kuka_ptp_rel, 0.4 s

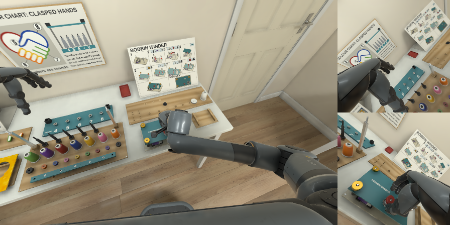R joints 28 40 -64 123 9 -77 65, 469 -19 86, 0 1 -100, 97 24 0, 37, tips 17 18 124, 26 72 124, 6 72 124, -13 40 67. L joints 3 58 22 131 59 -95 24, 479 400 324, 0 1 -100, -100 -1 0, 96, tips 17 13 122, 29 -106 123, 6 -107 125, -18 -107 121. Torso joints 704. Base. Head -5 52. Camera 125 -5 646, 61 -5 -79, -9 -100 0

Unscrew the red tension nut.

R: PTP_REL {A1 2.14, A2 -1.30, A3 1.35, A4 -3.92, A5 2.57, A6 1.35, A7 -1.62}
R: GRIP(32.7)
R: SET_thumb({thumb_x 0.1, thumb_y 1.0, thumb_z -0.6})
L: PTP_REL {A1 -0.17, A2 -0.13, A3 0.25, A4 -0.23, A5 0.08, A6 0.12, A7 -0.35}
